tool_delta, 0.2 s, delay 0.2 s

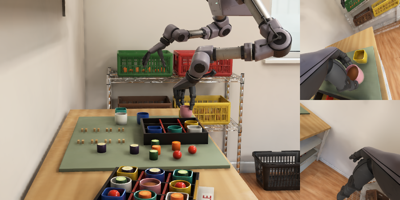R 28 287 2450, 0 100 0, -100 0 -7, 96, tips 15 -12 123, 26 105 124, 5 106 125, -16 106 122, -40 102 103. L 158 385 1787, 0 100 0, 56 0 -83, 47, tips 15 -14 124, 23 -76 126, 5 -76 126, -11 -40 61, -27 -38 55. Base. Camera 478, 0 20 98, 100 0 0

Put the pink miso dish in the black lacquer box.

R501500500 L435546465500500500485t501488499i500506499m500507499r500499496l500499497 B500500500
